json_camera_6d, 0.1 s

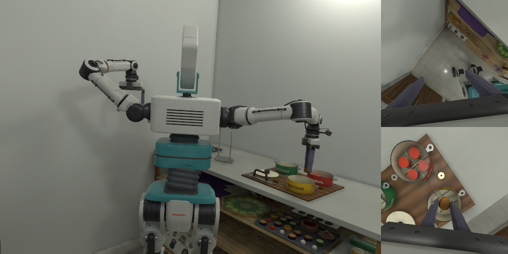R 628 218 1468, -6 99 15, -14 14 -98, 35. L -359 -102 1642, -6 99 15, 100 6 -1, 128. Base. Camera 527, 6 -99 -15
{"right": {"position": [0.628, 0.218, 1.468], "rotation": [0.989, 0.083, -0.126, -0.136, 0.135, -0.981], "gripper": 0.035}, "left": {"position": [-0.359, -0.102, 1.642], "rotation": [0.018, -0.149, 0.989, 0.998, 0.058, -0.010], "gripper": 0.128}, "base": [0.000, 0.000, 0.000]}

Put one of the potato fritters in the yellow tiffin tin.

{"right": {"position": [0.631, 0.241, 1.466], "rotation": [0.989, 0.075, -0.127, -0.137, 0.140, -0.981], "gripper": 0.034}, "left": {"position": [-0.359, -0.102, 1.643], "rotation": [0.018, -0.149, 0.989, 0.998, 0.059, -0.010], "gripper": 0.128}, "base": [0.000, 0.000, 0.000]}
